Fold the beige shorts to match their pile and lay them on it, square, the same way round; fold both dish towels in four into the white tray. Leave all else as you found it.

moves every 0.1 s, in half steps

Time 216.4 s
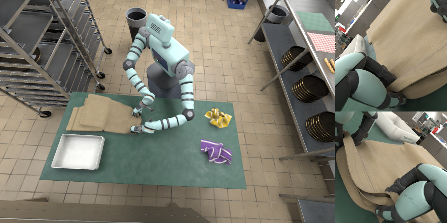C563 R454779378491598480409484463010t514523605i518543606m503548606e439718455 L452779346484599501599516493008t512475606i518453606m503455607e550735366

R499504502t499503500i499499500m500498500 Li500507499m500504499
Rt500511497i499495498m500497498 Lt501486496i499507497m501504497
Rt500518495i498490496m500495497 Lt502478493i499511495m501506496
Rt501523492i498486494m500493496 L502502501t502472491i498513494m501508496
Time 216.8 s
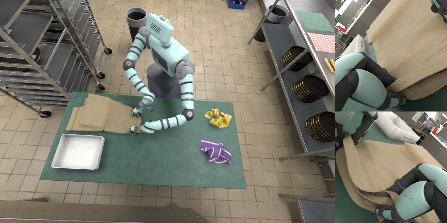C563 R454779378491598480409484463008t514525605i518543606m503547605e439718455 L452779346484599501598516493006t513475606i518457606m504457605e550735366

R500502503 Li499513494
L499502502i499512494
Rt501522493m501494498 Li501513494
Rt501522492i496487494
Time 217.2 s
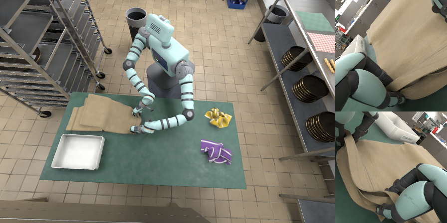C563 R454779378491598480409484463005t514526605i520541605m503545604e439718455 L452778346484599502598516493003t512474606i514458605m504458606e550735366

Lt503474490
Rt501523492i496486494m500493498 Lm500508496
hold
Lt501473490i495510495
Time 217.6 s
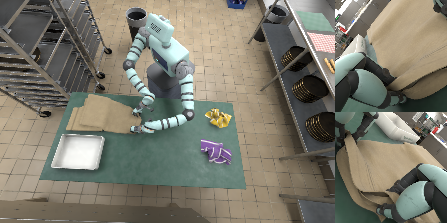C563 R454779378491597480409484463005t513526605i518541605m503544605e439718455 L452778346484599501598516493002t514474606i521460605m504458606e550735366

Ri498485493
R498500503 L499498502
R492492504500500497500 L494492501500500497500i497512495
R485484504501500496500 L489486502498498496500m500508496
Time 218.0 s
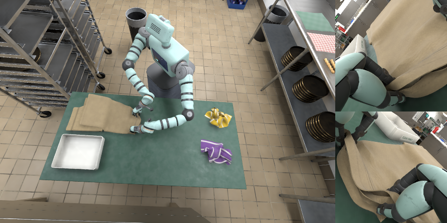C563 R454778378492598479408485463004t513526605i517542605m503544605e438718456 L452778346485599502599515493002t512473606i518459605m504458606e550734365

R482478504503500495500 L484478501499498494500
R482474504503500495500 L483472503499500494500
R481472506502500494500 L481472506499500494500
R478470507502500494500 L479470505499500494500
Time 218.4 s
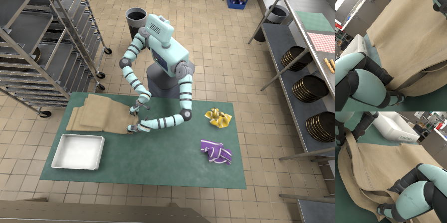C563 R449772379497598482408490462004t513526605i517542605m503544605e433715457 L447773346490599501599510493002t512472606i517458605m503458606e545731364

R477468505502500497500 L476468503498500496500
R474468506504500498500 L473468503498500496500
R472468505504500498500 L473466503501500496500
R470468504505500496500 L472466505501500496500
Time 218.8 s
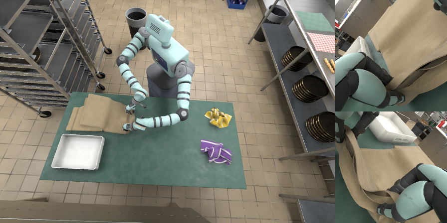C563 R443766379499599485408493462004t513526605i517542605m503544605e429711459 L442766346493600501600507493002t512473606i517458605m503458606e538728363

R470466504 L471466506498500496500
R471468506502500497500 L470468504498500496500
R471470506502500497500 L470468504500500497500
R472472505504500498500 L472470505500498497500
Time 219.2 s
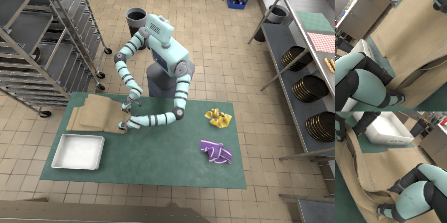C563 R437760379501599487408496462004t512526605i517542605m503544605e425708461 L435760346496600500600504494002t512473606i517458605m503458606e531724363

R472474505504500498500 L472472505498500496500
R474474506502500497500 L475474504498500496500
R477476505502500497500 L475476507500500497500
R479480505 L477480505500500497500
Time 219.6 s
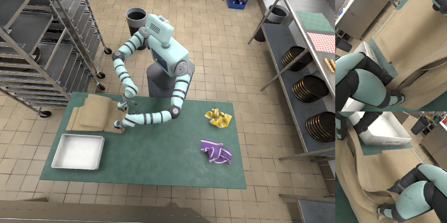C563 R431755380503599489408499462004t512526605i517542605m503544605e422705463 L429755347499600500600501493002t512473606i517458605m503458606e523721364

R482482504501500498500 L480482503
R487486505 L488484504
hold
hold
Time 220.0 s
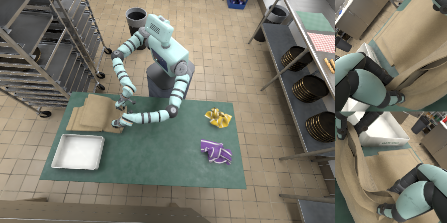C563 R428753380504599490408500462004t512526605i517542605m503544605e421704464 L427753347500600500600500493002t512473606i517458605m503458606e520720364

R500498503 L500496503
hold
B502499500
B507493500
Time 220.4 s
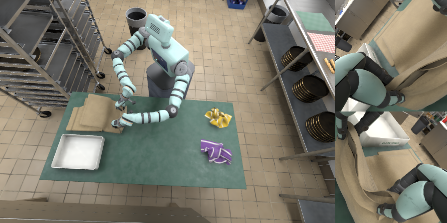C563 R428753380504599490408500462004t512526605i517542605m503544605e421704464 L427753347499600500600501493002t512473606i517458605m503458606e519720364

B516485500
R494498505501500498500 L494500505500500497500 B525477501
R489500505 B533469501
B539464500
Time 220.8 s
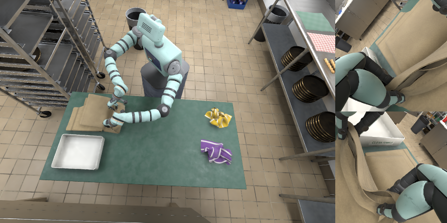C563 R411754381504599490408500462004t512526605i517542605m503544605e407705464 L410754347500600500600500494002t512473606i517458605m503458606e504720365

L499496502 B544460500
B546458500
B546457501
B545458500
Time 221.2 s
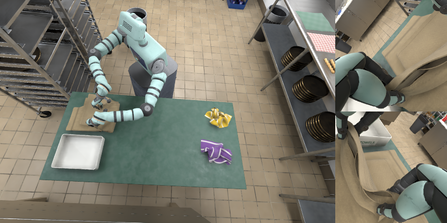C563 R384754381504599490408500462004t512526605i517542605m503544605e380704465 L382754348500600500600500494002t512473606i517458605m503458606e478720366

B542461500
B538465500
B531471500
B523478500
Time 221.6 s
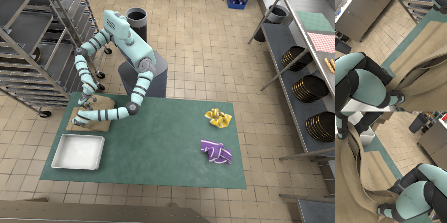C563 R362754383505599490408501462004t512526605i517542605m503544605e357704466 L360754349501600500600499494002t512473606i517458605m503458606e456719367

B515487500
B506495500
hold
hold
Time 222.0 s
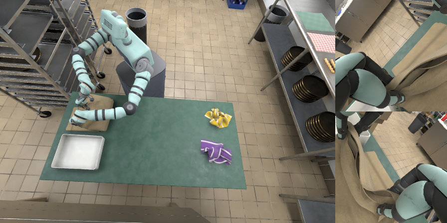C563 R360753383504599490408500462004t512526605i517542605m503544605e352704466 L358753349500600499600500494002t512473606i517458605m503458606e451719367

hold
hold
hold
hold
